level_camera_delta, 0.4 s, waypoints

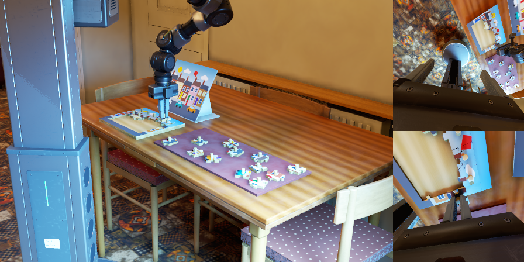R -125 576 1763, 0 100 0, 82 0 57, 10. L -440 163 1730, 0 100 0, 100 0 -5, 110. Base. Camera 1420, 0 34 94, 100 -1 0

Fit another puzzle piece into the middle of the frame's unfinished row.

R430505575500499500490 L499500501500500500500 B500500501
